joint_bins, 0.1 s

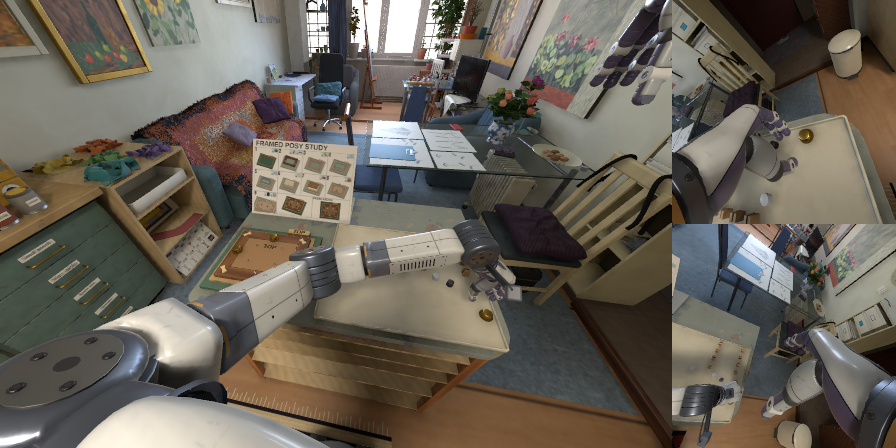R joints 125 30 -80 74 -94 98 -137, 591 -161 543, 0 0 -100, 100 0 0, 96, tips 15 -12 123, 21 106 124, 4 106 125, -13 107 122, -28 104 102. L joints 60 -2 -65 73 48 -67 9, 565 -176 83, -1 0 -100, -57 82 1, 36, tips 15 -21 124, 23 -72 125, 6 -72 125, -10 -40 66, -21 -39 60. Torso joints 720. Base. Head 25 41. Camera 127 35 599, 68 32 -66, 42 -91 0

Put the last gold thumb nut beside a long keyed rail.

128 128 128 128 128 128 128 255 128 128 128 128 128 128 128 128 128 128 128 128 128 128 128 132 125 119 120 133 136 131 95 128 128 128 128 128 128 128 128 128 128 128 128 128 128 128 128 128 128 128 128 128
